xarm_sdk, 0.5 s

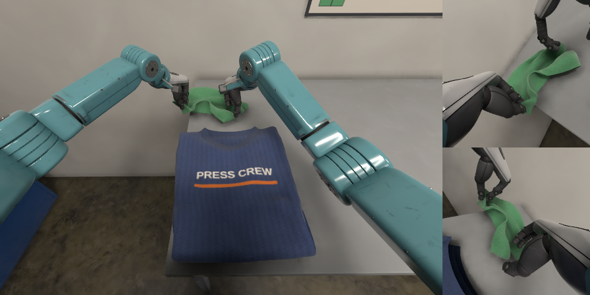R 695 -37 880, 0 0 -100, 95 30 0, 45, tips 15 16 124, 21 77 125, 4 77 125. L 735 133 868, 6 -2 -100, -93 37 -7, 1, tips 16 -37 126, 21 -52 126, 5 -52 126. Base. Head 0 49. Camera 188 0 1260, 66 0 -75, 0 -100 0
right.set_servo_cartesian([695.4, -36.8, 879.7, 180.0, 0.2, 107.7])
right.set_gripper_position(402)
right.move_thumb(15.0, 16.4, 124.0)
right.move_index(21.1, 76.7, 125.1)
right.move_middle(3.9, 76.8, 125.0)
left.set_servo_cartesian([735.1, 133.2, 868.0, -176.3, 0.4, -111.7])
left.set_gripper_position(4)
left.move_thumb(16.2, -36.7, 125.5)
left.move_index(21.3, -51.9, 126.1)
left.move_middle(4.8, -52.5, 126.0)
base.move(0.0, 0.0, 0.0)
head.move(0.1, 48.7)

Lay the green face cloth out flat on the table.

right.set_servo_cartesian([696.1, -15.0, 873.9, 170.0, 0.5, 98.5])
right.set_gripper_position(532)
right.move_thumb(15.0, 9.4, 124.0)
right.move_index(21.1, 84.4, 125.1)
right.move_middle(3.9, 84.7, 125.0)
left.set_gripper_position(0)
left.move_thumb(20.9, -80.3, 101.7)
left.move_index(18.1, -23.2, 110.8)
left.move_middle(4.8, -38.8, 118.5)
base.move(-0.1, -0.1, 0.0)
